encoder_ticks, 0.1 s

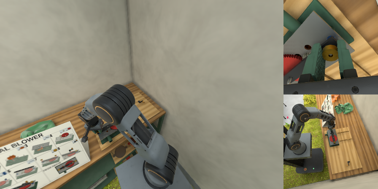R joints -31 31 107 -1 43 59, 440 230 107, 0 -1 -100, 45 90 -1, 23. Torso joints 523. Base. Camera 12 125 737, 64 -37 -67, -50 -87 0
1690,2395,3264,2037,2535,2715,23,523,0,0,2048

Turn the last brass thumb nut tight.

1691,2394,3267,2042,2531,2940,35,523,0,0,2048
